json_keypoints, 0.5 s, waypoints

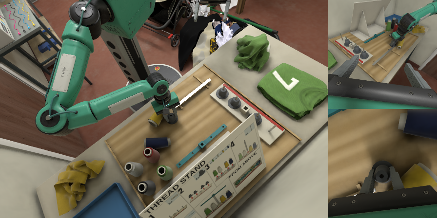R 470 -360 31, 24 -17 -96, -59 -81 -1, 34. L 471 40 253, 22 -88 -41, -98 -21 -7, 110. Camera 704 -587 769, -35 30 -89, 86 49 -17
{"right": {"points": [440.7, -340.0, 145.8, 485.6, -338.2, 31.2, 453.7, -382.2, 30.9]}, "left": {"points": [444.6, 146.1, 302.5, 407.7, 26.2, 248.9, 534.4, 53.8, 257.4]}}

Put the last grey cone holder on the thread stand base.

{"right": {"points": [459.8, -321.7, 263.1, 502.7, -324.1, 148.8, 477.0, -360.7, 148.7]}, "left": {"points": [444.6, 146.0, 302.3, 407.7, 26.1, 248.7, 534.5, 53.7, 257.4]}}
